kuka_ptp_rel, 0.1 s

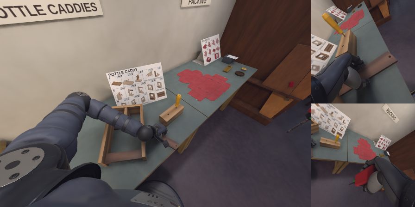R joints 96 77 -60 106 100 -87 3, 471 -359 436, 0 0 -100, 88 48 0, 32, tips -6 22 121, 22 65 124, 5 72 125, -12 76 122, -27 68 109. L joints 66 43 -111 122 12 -61 94, 415 90 16, -1 -9 -100, -97 26 -2, 39, tips 16 -20 124, 21 -74 125, 4 -74 125, -12 -73 122, -28 -70 110. Torso joints 736. Base. Head 20 47. Camera 126 27 647, 64 23 -73, 34 -94 0

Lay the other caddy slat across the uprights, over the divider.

R: GRIP(17.0)
L: PTP_REL {A1 0.75, A2 0.07, A3 -0.20, A4 0.54, A5 0.55, A6 -0.27, A7 0.06}
L: GRIP(24.2)
